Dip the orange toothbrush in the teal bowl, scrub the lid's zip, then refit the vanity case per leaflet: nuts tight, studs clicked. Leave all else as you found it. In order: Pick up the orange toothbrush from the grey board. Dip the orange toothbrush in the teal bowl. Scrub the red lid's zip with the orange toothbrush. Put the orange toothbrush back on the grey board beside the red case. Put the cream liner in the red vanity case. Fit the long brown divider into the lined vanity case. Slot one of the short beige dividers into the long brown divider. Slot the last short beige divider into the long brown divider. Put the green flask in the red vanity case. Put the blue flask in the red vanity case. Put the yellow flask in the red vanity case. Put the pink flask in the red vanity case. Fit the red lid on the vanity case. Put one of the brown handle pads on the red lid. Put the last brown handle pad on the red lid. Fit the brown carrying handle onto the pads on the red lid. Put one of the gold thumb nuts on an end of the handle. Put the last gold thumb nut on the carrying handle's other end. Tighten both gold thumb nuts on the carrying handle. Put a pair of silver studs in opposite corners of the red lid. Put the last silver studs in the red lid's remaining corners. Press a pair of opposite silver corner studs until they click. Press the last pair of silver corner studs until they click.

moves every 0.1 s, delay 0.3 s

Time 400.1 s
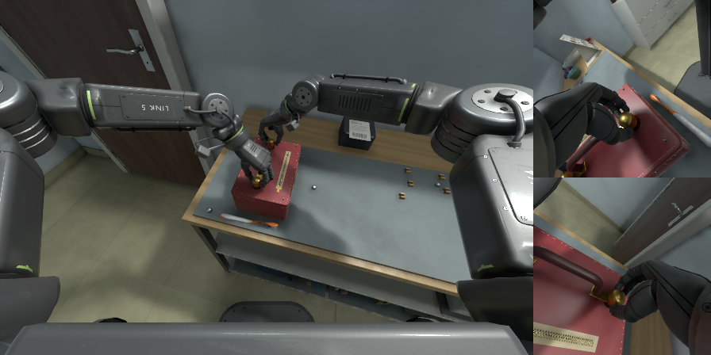C553 R505602364502600500409502541023t512521604i520558605m505556605r492535548l482534544e580545305 L494603325498600500404498527022t510478604i521442605m505445604r493466549l482467545e413537300 E500552

Rt507543474i497479491m499479489r500500498l500500498 L501499498500495499500t508459475i496523490m499519490
R500500498501513499500t506541476m499481490r500500498e508493498 L501500498500513500500t508461477i496521491m498518491l501499498e501500502
R500500498501537498500m500481490r500500498l501501498 L501500497500536500500t509463480i494517493m496517492r500500498l501499498e497541513
R500500498501555499500t506538478i498481492m499481491r500500498l501501498 L501499497500554500500t512470486i492511496m495515494r500500498
R499500498501561500500t506534482i498484494m498483492r500500498 L499499499500561500500t514477491i496509497m496511496r500500498l500500498
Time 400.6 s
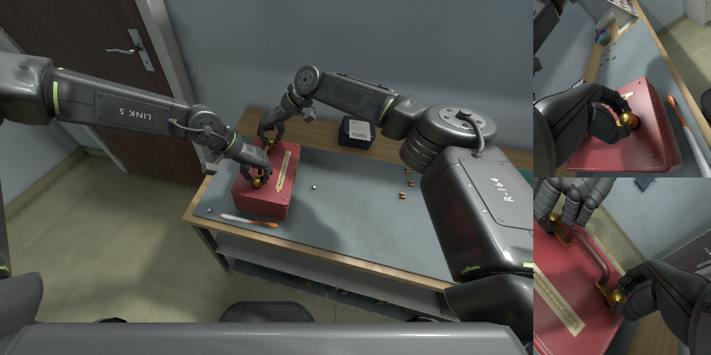C553 R504602363499600499400499501015t512526604i520554604m505553604r492534552l482533547e573554307 L494602325500600500401500488012t508473603i525449604m509447604r492466552l482466547e412524295 E500552

R499500498501555502500t504522491i498490497m501490496e499453494 L500499500500556499500t509486496i499506498m500506498l500500499
R499499498501536502500t501505499i498498500m502499500r500500501l500500501 L500499498499538499500t499496499i500504499m501502499r500500501l500500501
R499498498500513501500t500499500i499501500m501502500 L500498497499514499500t494500499i501503499m501499500
R499499498500483500500t500499500i499501500m501502500 L499499498500484500500t494500499i501502499m501498500
R499499499500461499500t500499500i499502500m500502500e505541504 L499499499501461501500t497500499i501500499m501498500
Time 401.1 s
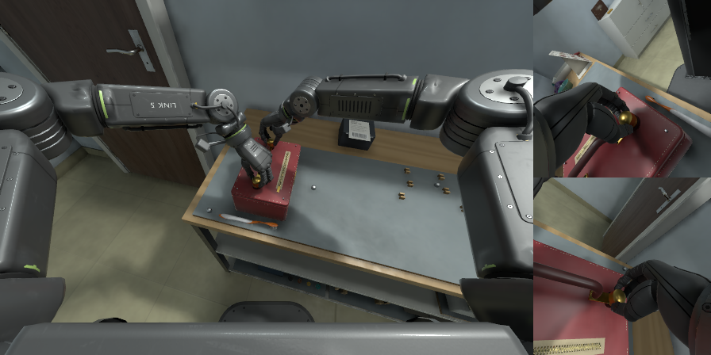C553 R504602364501600500427500568015t512525604i520554604m504553604r492534550l483534545e579540305 L494603325500600500418500557015t512474604i520445605m505447604r492466549l482466544e415539302 E500552

R500499499500444500500t500499500i500503500m500503500 L499499499501444501500t499501499i500499499m501497499
R501499499500437501500t501500501i501501501m500502501r500500504l500499504 L499498499500437500500t507499500i498500500m499500500r500501505l500502504
R500500498500449502500i501497501 L499498499500449498500t509483496i497508499m498509498r500500503l500501503
R500500498500469502500t501501500m501501500 L499498499500470498500t510468486i497517495m498517494r499500500l500500501
R500500498500487501500t501506498i499498499m500498499 Lt509459476i497523491m499520490l501500498
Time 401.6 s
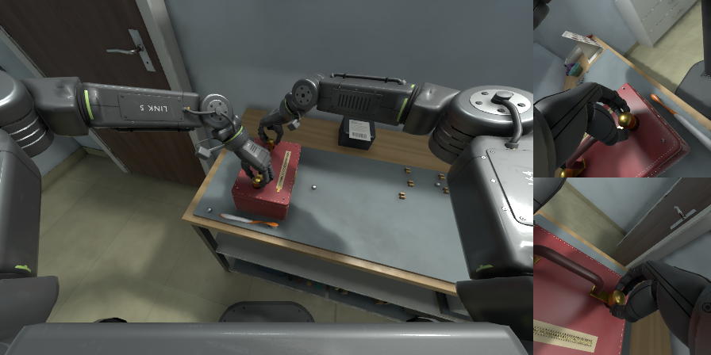C553 R504602364502600500407502537022t511522604i519557605m505557605r492534551l482534546e579545306 L494603325498600500403498523020t505476603i522444604m507443604r492466551l482466546e413536300 E500552

R500500499500497500500t503524492i498492497m500490496r500500499l500500499 L501499498500498500500t507463479m499517491l501500498
R501500499500518500500t505536483i498485494m499483493r500500497l500500498 L501500498500517500500t507466482i494519492m501515492r500500498l500500498
R500500499501541499500t506542475i497480491m499481491l501500498e522479493 L502499498501541500500t510480490i489513495m503502500r500500498l500500498e494525507
R500500499501558499500t505540477m499484492l501500498 L502499497500557500500t509488496i489512496m502498502r500500498e511548520
R500499498501563501500t505538479i497480492m500485493r500500498l501500498 L502498496500564500500t506497499i492513496m501494503r500499498l500499498
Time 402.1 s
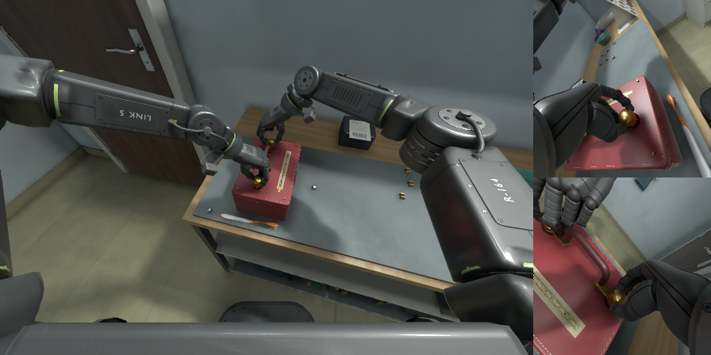C553 R504602363500600499400500502017t513524604i520554605m505554604r492534555l482533550e573554307 L494603325500600500401500489001t504465601i528448604m502455600r491466552l482467547e412525295 E500552

R500498499501552502500t501521492i501489497m501493497r500500499l500500499 L501498495499554499500t502497499i497508498m500496501r500500499l500500499
R499497498501532502500t498500500i501499500m501501500r500500501l499500501 L500498495499534499500t498498499i502502500m500499500r500500501l500500501
R499497498501504501500t498499500i501501500m500502500 L499497494500506499500t498498499i503501500m500498500
R499498499501476500500t498499500i500502500m500503500l500500501 L499497495500477500500t499499499i502500500m500497500
R499499499500455500500t498499499i501502500m500503500 L498498496500456500500t500500499i501498499m500497500
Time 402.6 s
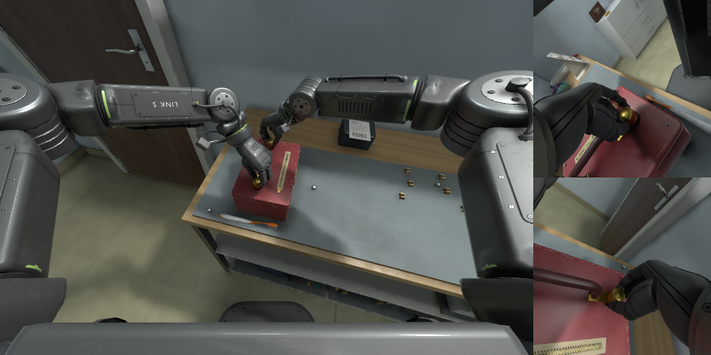C553 R504602363501600499428501570015t516525604i519555605m504551603r492534551l483533547e580540304 L494603326500600500419499558007t508468602i523440606m503456601r491466549l482466544e416540301 E500552

R499499499500441500500i501502500m500503500 L498498497500442500500t501501499i500497499m500497500
R499499498500439501500t499501500i501498500m501500502r500500503l500500502 L498498497500440499500t503500500i499502500m501500500r500500501
R499499498500454502500t499500501i500496501 L499497497500456498500t508505503i494504500m502494503r500500505l501501504
Rt500499500i500496500m501498501 L500498497500476498500t509492499i493510498m502500501r500500503l501501503
R500500498501490501500t500509498i499497499m500497499 Lt508477491i494516495m501508497r500499500l501500501
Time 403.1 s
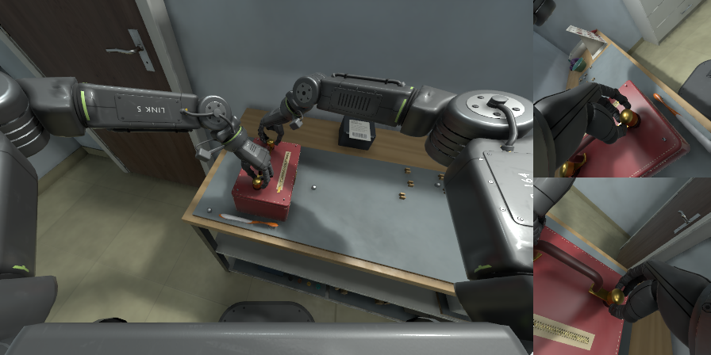C553 R504602363502600499405502532022t513522604i520558605m504556603r492534553l482533548e579547305 L494603325498600500402498517011t504469601i526439605m503451602r491466551l482467546e412536299 E500552

R501501499501502500500t502526490i498489496m499490495r500500498l500500498 L501500498500502500500t507467483i497517494m500515493r500500498l501500498
R501501499501525499500t505538481i498482493m499484492l501500498 L501500498500524501500t507471485i498515495m499512494r500500498
R501500499500547499500i498482492m499485492r500500497 L501500497500547501500t507475488i498513496r500500498l500500498
R500499498500560500500t505532484i497482493m500486493l501501498 L500499497500560500500t508481492i498510497m498509496r500500498l500500498
R500499498501561502500t505531485i496482493r500500498e509458494 L500499497499563499500t507489497i498507499m500506498r500500498
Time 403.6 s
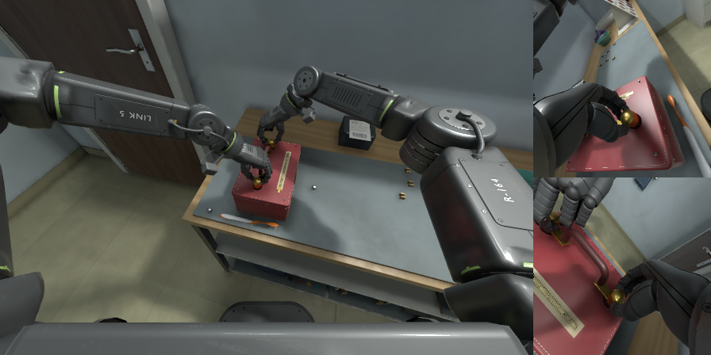C553 R504602363500600500400500504016t512525604i519555605m505552604r492534555l482533549e573554307 L494602325500600500400500490009t506468602i521445605m506449603r492466553l483467547e411526295 E500552

R499499498501546502500t504528487i497484494m501489495r500500498l500500498 L499499497499548499500t507493498i499505499m500504499r500500498l500499498
Rt503525490i498487496m500491496r499500498l500500498 L499499497499528499500t506496500i499503500m500502500r500500498
R498499498500510501500t502521492i499489497m499492497r499500498 Lt504498500m500501500r500499498
Rt502518494i499491498m499494498r500500498l500500498 Lt504499500i499502499m501500500l500499499
Rt502516495i499492498m500495498r500500498 Lt504499500i499502499m501499500r500499500l500499500
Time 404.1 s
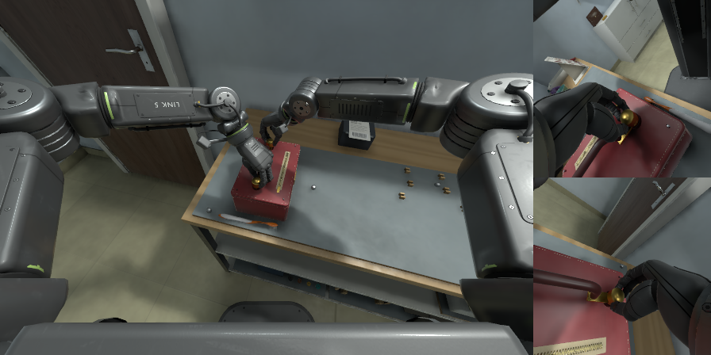C553 R504602363500600500430500571014t513526604i520555605m506552604r492534552l483533546e580541304 L494602325500600500420500560010t506469602i521443605m505450604r492466550l482467545e416541302 E500552

Rt502513496i498493498m500496499r500501498l500501498 Lt505500500m500498500l500500501
Rt502508498i499495499m500498499r500500499l500500499 L498500497t503500500i500501500m500499500
R498499497t500502500i500499500m500499500r500500501l500500501 L498499495t500499500m500501500l500501500
R497499496500495500500t500499500i500501500m500501500 L498499495t499499500i500499500m500501500l500500499
R497499496500481500500i500502500m500501500 Lt500500499i500498500m500499500
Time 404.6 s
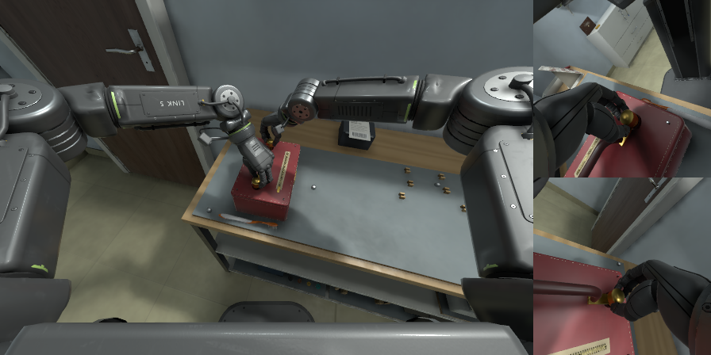C553 R504602363500600500433500574016t512525604i520555605m505552604r492534549l482534544e580539304 L495602325500600500424500565014t507472603i520442605m505448604r492465549l482466544e418542303 E500552

R498499496500466500500t501499500i500502500m500502500 L498499496500495500500t501501500i500497500m500498500
R499499497500456500500t501498500i500503500m500502500 L498499497500480500500t501502500i500497500m500497500
R500499498500453500500t501497500i500504500m500504500 L499499497501466500500t504509501i500493500m500492500r500500501l500500501
R500499498500452500500i500502500m500503499 L499499498501457500500t507512501m500489500r500500503l501502502
R500499498500457501500t500504500i500495500m500501500r500500506l500499505 L499499498500453499500t508511501i500497500m501491501l501501504e482472484
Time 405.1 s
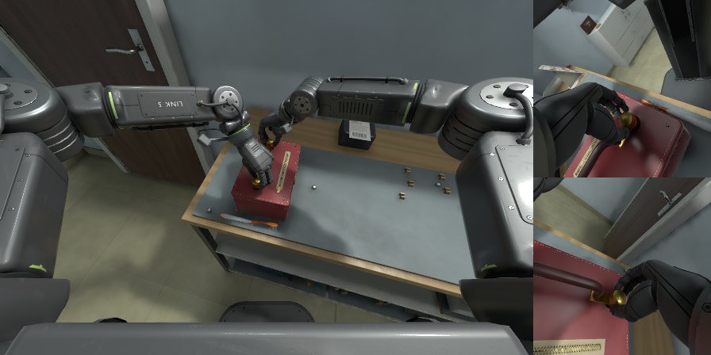C553 R504602363501600500417500556021t512523604i520557605m505555605r492534550l482534545e580542304 L494602324500600500422500562018t505474603i520440605m505446604r492465549l482466544e418542303 E500552

R500499499500471501500i499495500m500501501 L500499499500452499500t504505500i500501500m501496501r500500503l500500503
R500500499t500505500i499494500m501502501 L500499499500458499500t502493500i500505500m500505501r500501504l500500504
Rt501513496i499495498m500495498r500500501 L501498498500473499500t501493500i500510500m500511500
R500501499501507500500t503530487i498487495m500486494r500500498l501501498 L500498498500486499500t500493500i500511500m500508500
R500501500501529499500t505538479i498482492m499481491e518485496 L500500499t500496500i500505500m500506500
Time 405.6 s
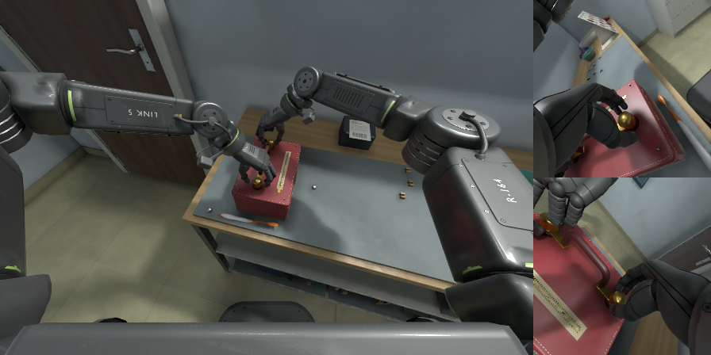C553 R504602363500600500400500502022t513522605i520555605m505558605r492534555l482533549e575554307 L495603324499600500400499504037t512486604i520436605m505436605r492465552l482467547e411532297 E500552

R499500500500550499500t505538479i497481492r500500497 L500501499500506500500t500497500i499504500
R499500500500561500500t504537478i497481492m499483492l500500498 L500501499500526501500t500497500m500501500
R499499499501560502500t504535480i497482492r500500498l500500498e506456494 L499501499500545501500t501488497i499507498m500507497
R499499499501542502500t503533482i499483493m500484493r500500498 L498500500500559500500t503473489i498514495m499515493r500500498l500499498
R500499499501522502500t502530484i498485494m500486494r500500498l500500498 L499500500499563499500t504467483i498518492m499519490l501500498
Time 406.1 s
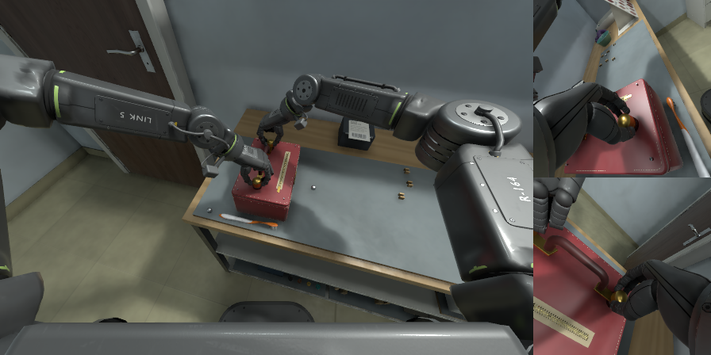C553 R504603363502600500406502535015t514527603i519553604m504555604r492534553l483533548e578551307 L495603324500600500400500490020t512478604i520446606m505445606r492466555l482467550e411525296 E500552

Rt501526488i497488496m501487495r500500498 L500499500499547498500t502472487i498515493m499517491r500500497
Rt501523490i497491497m501489496r500500498l500501498 L501499499499526499500t501475489i497515494m500517492l501500498
Rt500520492i498492497m501490496r500500498 Lt500477491i496513496m500515494r500500498
Rt500518493i498492497m500491496r500501498 Lt499480493i498510497m501512496r500500498l500500498
Rt500516494i498493498m500492497l500501499 Lt497488496i499507498m501508497r500500498l500500498
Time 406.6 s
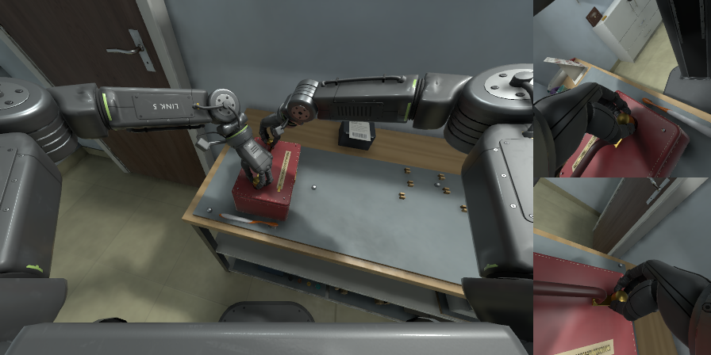C553 R504602363500600501432499573014t514527603i520552604m504556604r492534550l482533545e580538305 L494603324500600500420500560014t515474604i521449604m504446605r492466553l483467548e416541302 E500552

Ri498494498 Lt496493498i500504499m501506498r500500498
Rt500519492i498492497m500491496r499501499 Lt496495498i499503499m500505498r500500498l500500498
Rt500516494i499493497m500492497r500501499 Lt498497499i500502499m500503499
R501499501t500505498i500497499m500497499r500501500 L501499501t500498500i500501500m500501500r500500501l500500501
R501498502499497500500t500499500i500501500m500501500r500499501 L501498502500498500500t501499500i500499500m500499500l500500501
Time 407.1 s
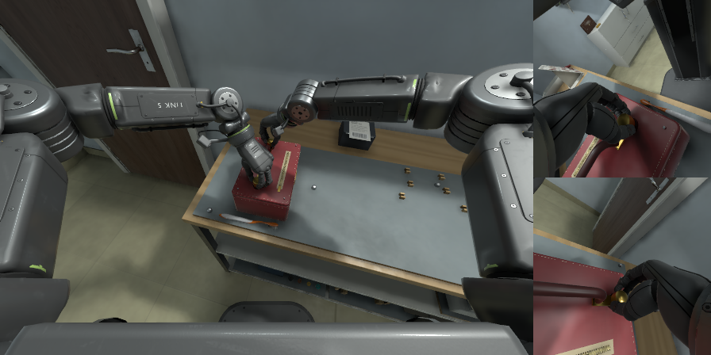C553 R504602363500600501432499574015t513527603i520553605m504556604r492535548l482535543e580538305 L494603324500600500423500564016t513476604i520449605m506446606r492466550l482467545e418542303 E500552

R501498502499481500500t500499500 L501499501500482500500t501500500i500499500
R501499501499463499500t500499500i499502500m500502500r500499500 L501499501500463500500t500501500i500498500m500499500
R502499501500447500500t499499500i500502500m500503500 L501499500501446500500t500502500i500498500m500498500
R501499500500437501500t498499500i500502501m501502501r500500502l500499502 L501499500501436500500t499503500i499497500m500498499r500500502l500500502
R500499498499445502500i500502501m501497501r500500508l501498507e472532509 L501498499500446499500t499498500i499503500m500503499r500500505l500500505
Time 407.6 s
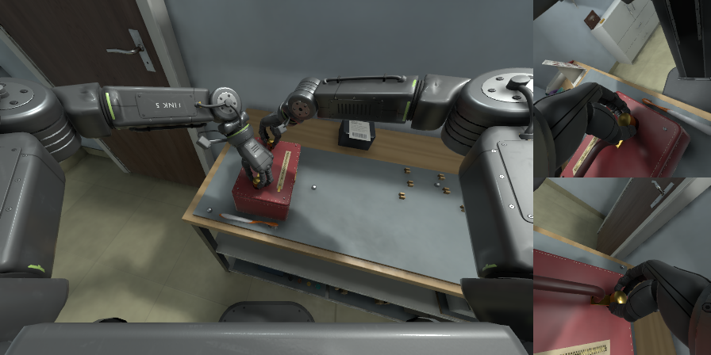C553 R504602363501600500425501566020t515523604i520555605m504557604r492534548l482535543e580540305 L495603325499600500416500555019t514477604i521447605m506444606r492466550l482467545e417542303 E500552

R499499497499464503500t499499501m501497501 L500497498500466497500t500485496i498509498m499509497r500500503l500500503
Rm500496501 L500498497t502470489i498517495m499516494r499499500l500499500
R500500498t500509499i499494499m500496499r500500501l500500501 Lt505458477i497522490m499520490r500500497
R500501499500513500500t502527490i498484496m499488495r500500498l500500498 L501500498500513500500t505463481i497520491m499517491l501500498
R500501499501537499500t505541478i497477491m499481490e521482494 L501500499500536501500t504471488i497516494m501514494r500500498l501499498e496522506
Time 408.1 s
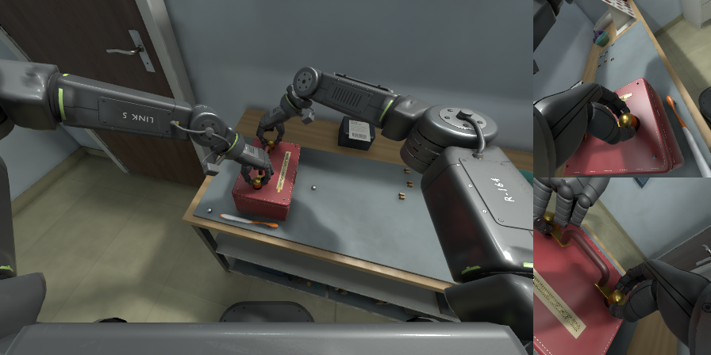C553 R504603363500600500400500501023t513521604i520558606m505556605r492534555l483533549e574554307 L495603325500600500401500487018t513477604i520446606m505446605r492466554l482467549e411527296 E500552

R500500499501554499500t506539478r500500497 L500500499500554501500t503480493i497512496m503507497r500500498e506551517
R500499499501561501500t505536481i497481492m500484492l500500498 L500499499500562500500t502484495i497511497m503505498r500500498l500500498
R499499499500555503500t503523491i498488496m501491496 L499500498499556499500t501490497i498507498m501503498r500500499l500500499
R499498499500537503500t500505498i499497499m500498499r500500501l500500501e495468497 L499499498499538499500t500497499i500502499m499502499r500500501l500500501
R499498498500513502500t500499500i500501500m499501500 L500499498499514499500t500500499i500499500m499500500l500500501
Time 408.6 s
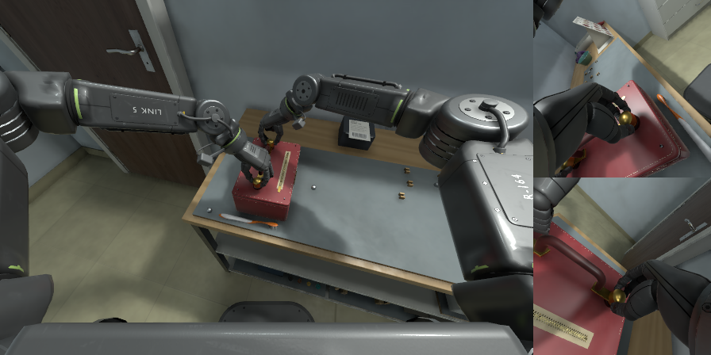C553 R504603364502600500408502540015t512526604i521554605m504552604r492534553l482533548e578549306 L495603325499600501403498526015t513475604i521446606m504449605r492466550l482466546e411533298 E500552

R499498498500484500500t500499500i500502500m499502500l500500501 L500499498500484500500t500501500
R499498499500461499500t500499500i500502500m500502500e503539504 L500499498500461500500t500501500i500498500m499498500
R500499499500444499500t500499500i500503500m500503500 L500499499500444500500t501501500i500497500m499497500
R501500499499437501500t500501500i499499500m502501501r500500502l500500502 L500499499501437500500t500498500i499502499m502497500r500500505l500501504
R501500498499449502500t501507499m501499500 L500498499500450499500t500496500i498505499m503501500r500500504
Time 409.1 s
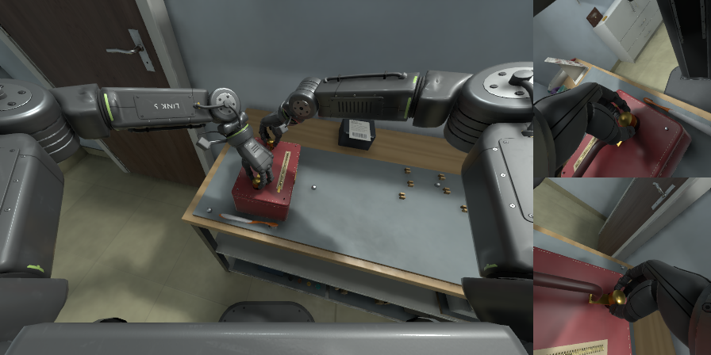C553 R504602363500600500423500564020t512522604i521555605m504554604r492534553l482533548e579538304 L495603325500600500415500552019t512478604i522444606m503448605r492466551l482466546e416542302 E500552

R500499497500469502500t503524492i498489497m501491497r499500500l501500500 L500497498500470498500t502482495i497512497m502508497r500500502l500501502
R500500498t505538481i497481493m499483492r500500497l500500498 L501498498t504468486i497517494m500516493r500500498l500500498
R500500498501497500500t506540477i497478491m499481490l501500498 L501499498500497499500t506463481i497520492m499517491l501500498
R499500499500517500500t505537479m499483491l500500498 L501499498500518500500t506470487i497517494m500512495r500500498l501499498
R499500499500541499500t505534482i498481493m501485493r500500498l501500498e523481493 L500499498500541500500t506473488m501509496r500500498l501499498e495526507
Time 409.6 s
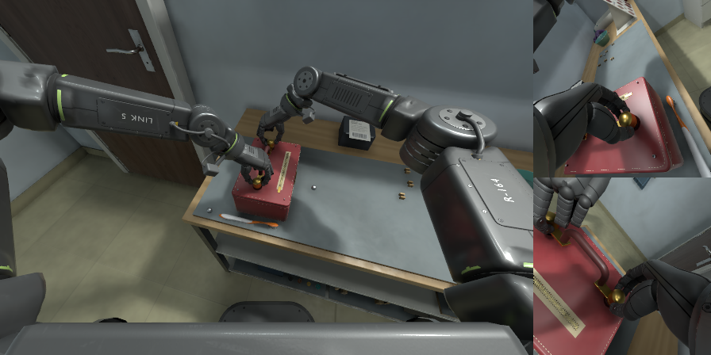C553 R504602363500600500400500501017t513525604i520555605m505554604r492534555l482533549e574554307 L495603325499600500401499487017t511476604i520446605m505447605r492466554l482467549e411527296 E500552

R499500499500558500500t504532485i499484494m502488495r500500498 L500499498500558500500t506477491i496514495m502505498r500500498e509549518
R499499498501563501500t503527488i499486495m503494497r500500498l500500498 L500499497499564499500t504484495i497512496m502503499r500500498l500500498
R498499497501551502500t502519493i498490497m501497499r500500498l500500498 L500499497499553499500t502490497i498510497m502500500r500500498l500500498
R498499497501531502500t502514496i497493498m500499500r500500498 L499499497499533499500t501494499i499508498m501499501r499500498
Rt503510498i497495499m500500501r500500498l500501498 Lt501495499i499507499m501498501
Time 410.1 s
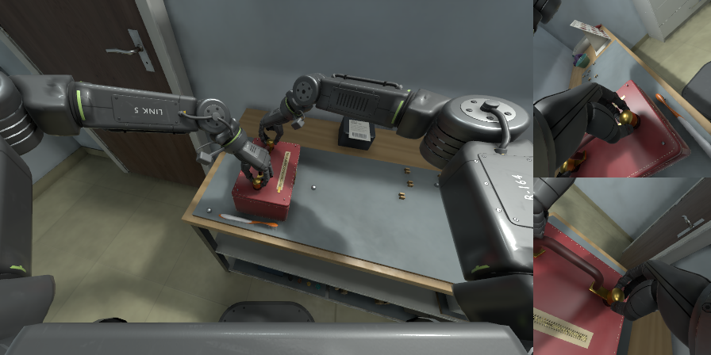C553 R504602364502600500410502544013t512526604i521555605m504550603r492534551l483533546e578549306 L494603325499600501405499530013t512474604i521444606m504451604r492466551l483466546e411534298 E500552

Rt504507498i498496499m501502501r500501498 Lt501496499i499506499r500499499l500499499
Rt504506498i498497499 L499499497500502500500t502497499i499505499m501497501r500498500l500499500
R498500499500501500500m501502500l500501500 Lt502498499r500499501l500500501
Rt504510498i499495499m500499500r499501500 Li499504499r500500502l500501502
Rt504517495i499492498m500495498r499501501 Lt502495499i499505498m500500499r500501502l500501502
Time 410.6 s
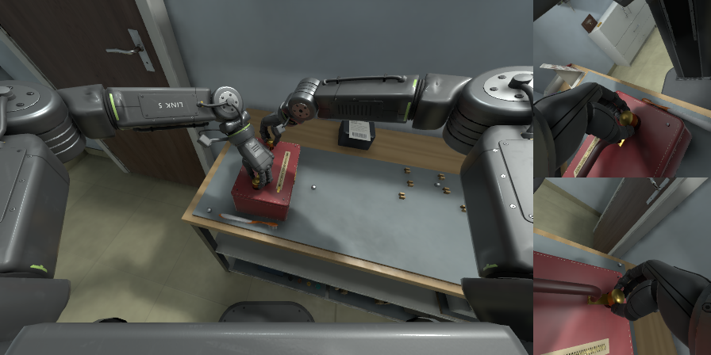C553 R504602363500600500432500573016t510524604i521555605m505552604r492534548l482534543e579539304 L495603325500600500422500563016t512476604i521444606m505449605r492466549l482466544e417543303 E500552

Rt505527490i498487496m499490496 Lt503490498i499506498m500504498r500500501
Rt504524491i498489496 Lt502491498
R498499498t502508498i499497499m500498499r500500499 L498499498t501497499i500501500m500501500r500500499l500500499
R498498497500497500500t500499500i500501500m501502500 L498498497500497500500t500501500i500499501m500499501
R499499496500481499500t501498500i501502500m501503500 L498498497500481500500t501502500i500498500m500498501
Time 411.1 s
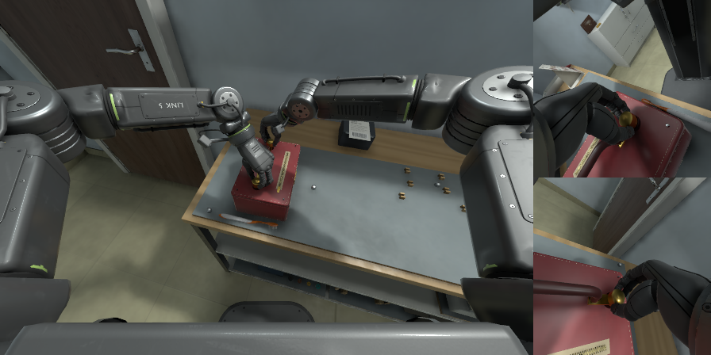C553 R504602363500600500432500573016t511525604i519554605m505552604r491535548l482535544e579539305 L495603325500600500423500563018t511477604i521446605m505447605r492466551l482466546e417543303 E500552

R499499497500462499500t501497500i501502500m500503500 L498499497500461500500t501503500i500498500m500497500
R500499497500445500500t501497500i500503500m500503500 L499499498501445500500t501503500i500497500m500497500
R500499498500436501500t502501500i500499500m500502501r500499504l500499503 L500499498501436500500t501499500i499501500m500502499r500500505l501501504
R500499498500446502500t502504500i500499500m500500501r500499508l500498507e473528509 L500498498500448498500t501497500i499504499m500503499r500500506l501501505
R500499498501467502500t503523493i499490497m499491497r500499506l501498505 L500497498500468497500t502484496i498510497m500509497r500500503l500500503e501468490
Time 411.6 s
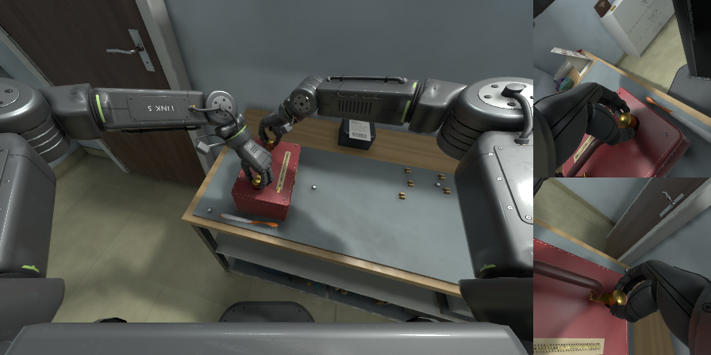C553 R504602363502600499416502554022t511522604i520556605m505556604r491535548l482535543e580542305 L494603324499600500409499541023t511479604i521443606m505444606r492466550l482466545e414541301 E500552

R500500499501486501500t505536483i498482494m499482492r500500501l501500501 L500498498t504470488i498517494m499515493r500500499l500499499
Rt506541475i497479491m499480489r500500498 Lt506462480i497521492m499520490l500500498
R500500499500515500500t505538477i497481492m499481490 L500501499500515501500t504467484i497517493m499517491r500500498l501500498
R499500500501539499500t504537479m499481491r500500498l500500498 L500500499500539501500t503475490i498513496m500513494r500500498l501500498
R499500500501556499500t503534481i498483493m501483492r500500498 L499500499500556500500t502479492i498511496m500511495r500500498
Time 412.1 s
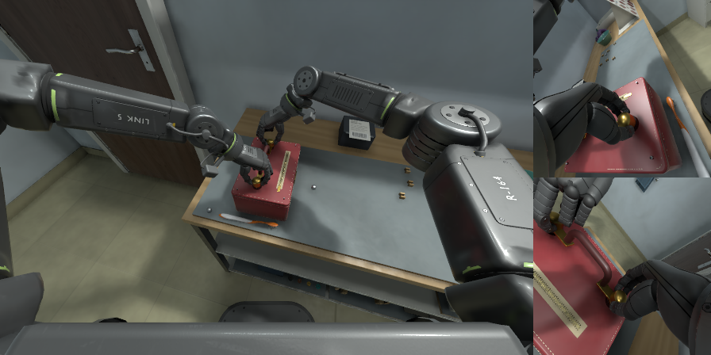C553 R504602363500600500400500500015t514526604i520553604m505555604r492534553l482533548e573552308 L494603324500600500401500486016t512476604i520447605m505446605r492466553l482467548e410526295 E500552

R499499500501561501500t500531484i498484494m505487494r500500498l500500498 L499499499499562499500t502481493i499510497m500510496r500500498l500500498
R500499499501553502500t498519493i499491497m503492497r500500499l500500499 L500499498499554499500t501488497i499506498m500506498r500500499l500500499
R499498498501534502500t498503499i499498500m498497499r500500501l500500501 L500498498499535499500t501498500i500501500m500502500r500500501l500500501
R499498498500510501500t499500500i499501500m497499499 L500498498500510499500t501500500i500499500m500499500
R500498498500481500500t500499500i499501500m498501500 L500498498500481500500t501500500i500498500
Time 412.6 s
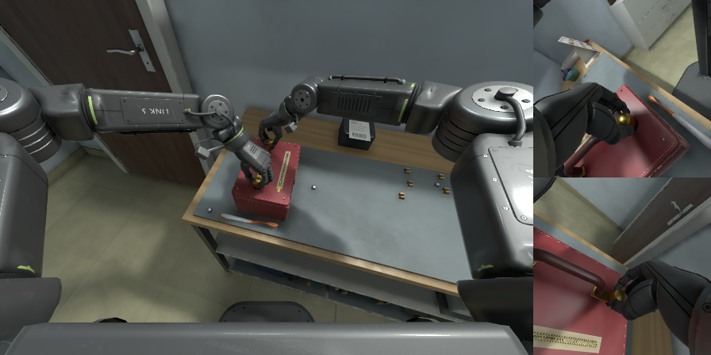C553 R504603363502600500418501557014t517527604i520554605m503553604r492534550l482534545e579544305 L494603324499600500411499545016t512475604i520447605m505446605r492466551l483467545e412540300 E500552

R501499499499459500500t500499499i499502499m499501499 L500499499501459501500t500501499i500498499m500498499
R501499499500444500500i500502500m499502500 L500499499501443500500t500502500i500497500m500498500
R501499499500437501500t496499501i501502501m503504501r500500504l500499503 L500499499501437500500t501500500i500501500m501500500r500500504l500500504
R500499498500451502500t497503500i501500500m506502501 L500498499500451498500t502485497i499507499m500508498r500500503l500500503
R499499498499471503500t500521493i499491497m506492497r500500501l500500501 Lt504469488i498516495m499516494r499500500l500500501
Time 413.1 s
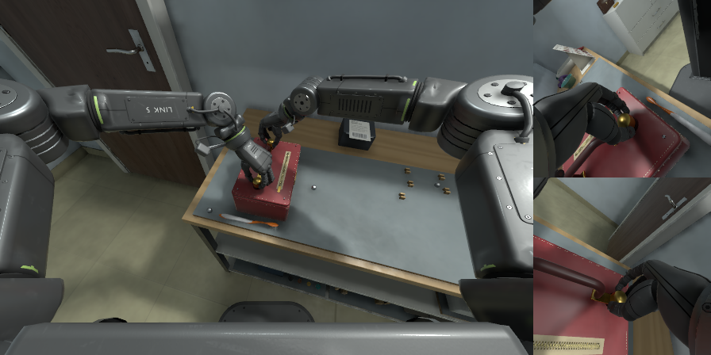C553 R504602363502600500414502550019t517523604i519556604m499554604r492534552l482533547e580542305 L494603324499600500407499538021t512478604i520445605m505443605r492466552l482467547e413541301 E500552

R500500498t504537481i498481493m503482492r500500498l501501498 L500498498500489498500t506458476i497522490m499522489l500500498
R499500498500499500500t505541475i497480492m500480490 L500499498500499499500t505462479i497520491m499520490
R499500498500520499500i498482493m499480490r500500498e512489497 L500500499500519500500t504466482i497518493m501518491r500500498l501500498
R499500499501543499500i498482493m499479490r500500498l500500498 L500500500500543501500t503470486i497515494m504515493r500500498l501499498
R499500500501557500500t503538478i499483494m501481491r500500498e519458492 L500500500500558500500t500476489i497510496m503513494r500500498
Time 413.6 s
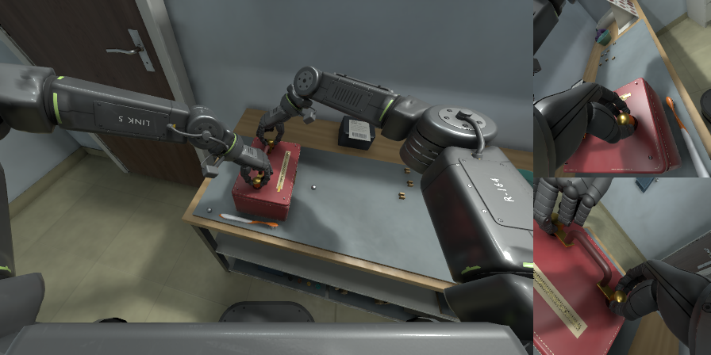C553 R504602363499600500400499500015t515527603i520553604m505555604r492534553l482533548e573554307 L494603324500600500401500486014t513474604i521448605m502446605r491466553l482467548e410528295 E500552

R499500499501561501500t502535481i498486495m499483492r500500498l500500498 L500499499499562499500t498482494i496507498m500510496r500500498l500500498
R500500498500549502500t502530486i497491497m497485494r500500498l500501498 L500499499499551498500t497488496i497504498m500507497r500500498l500500498
R500500498500530502500t504524490i498495498m495487495r500500498 L500499499499532498500t497492498i498503499m501505498r500499498
R500500500t504517494i499498500m497491497r500501498l500501498 L501499499t498494498i499502499m501504498r500499498l500500498
Rt504513496i499499500m498493498r500501498 L501499499500505500500t498495499i499501500l500499499
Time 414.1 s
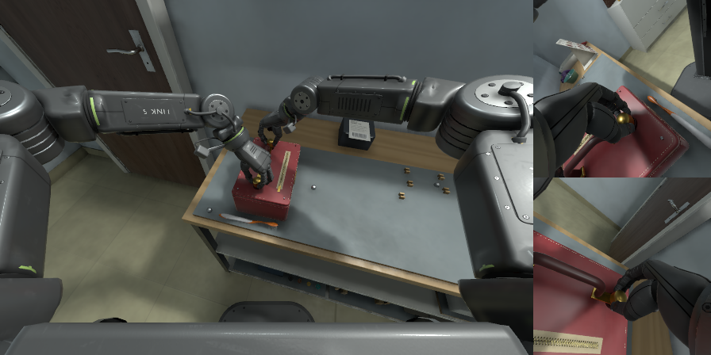C553 R504602363501600501420501560015t512526604i521551604m509556605r492534550l482534545e579542306 L494603324499600500412499547014t514474604i521448605m504445605r492466550l482466545e412541301 E500552

Rt502512496l500501499 Lt499491498i499502500m500506498r500499499
Rt501515495i499496499m500492497r500501499 Lt499486496i499505499m500508497
R500500499t501521492i499492497m500489495 Lt500481493i498508497m500510496r500499499
Rt502526489i499490496m500487494 Lt500482494r500499499
R500500499500501500500t501513496i499495499m500493498 Lt500491498i499503499m500505499
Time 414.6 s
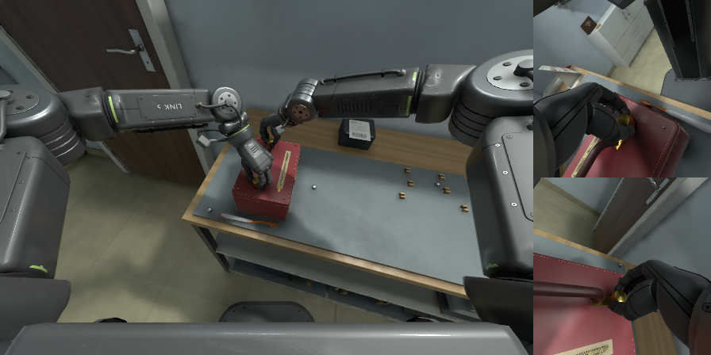C553 R504602363500600501432499573016t515526604i519554605m504555605r492535548l482535543e578535304 L494603324500600500423500564017t513476604i520447605m505445605r492465548l482465543e417544303 E500552

R501499500t500499500i500501500m500500501 L502499500t500501500i500500501m499500500r500501500
R501499500500493500500i500502501m500501501 L503498501500492500500t500502500i500499500m500499500
R501499500500477500500t500498500i500502500m500502500 L502499501500477500500t500502500i500498500m500498500
R501500500499464499500t500498499i500503500m500503499 L501499500501464500500t499502500i500498500m500497500e480484488
R501500500500456500500t499498500i500503500 L500499499501456500500t499502500i500497500m500497500
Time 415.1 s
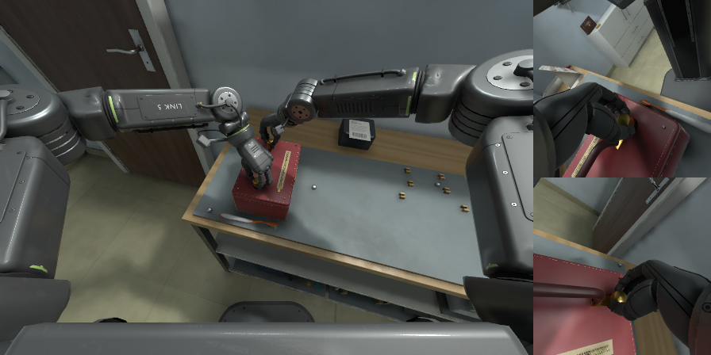C553 R504602363500600500432500574018t515525604i520555605m504556605r492535547l482535543e578535304 L494602324500600500423500564018t513477605i520447606m505444606r492465547l482465543e417544303 E500552

R500499499500453501500 L500499499500454500500t499503500i500496500
R500499498500452501500i499500500 L500499499500453499500
R500499498500460501500t498503501i500497501m501497501r500498508l501497507 L500499498500461499500t500495500i500504500m500505500r500501508l501502507
R500499498500474501500 L500498498500475499500t500494500
R500500499t498504500i501496500m501496500 L500499498m500505500
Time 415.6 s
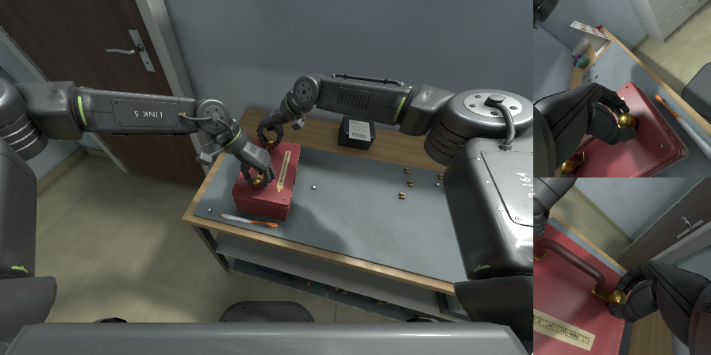C553 R504602363501600500404501528024t515522604i520558605m504559604r492535547l482535543e579547306 L495603325499600500401499514026t513480605i520442605m505441605r492465548l482465543e410537298 E500552

Rt499504498i500498499m500499499 Lt501488497i499504499m500504498r500500501l500500501
R500501499500511500500t500514496i499494498m500495498r500501499l500501499e507494499 L501501499500511500500t503476491i498510496m500509495r500500498l500500498
R500501500500534499500t500519493i499492497m499493497r500500497l500500498 L500501499500534501500t504472488i498512495m500511494
R500500499501552499500t501527489i499489496m499489495 L500500499500552500500t503476491i499510496m500509496r500500497l501500498
R499500499501559501500t503535482i498484494m499485493r500500498l501500498e512449491 L501499498499560499500i498511496l501500498
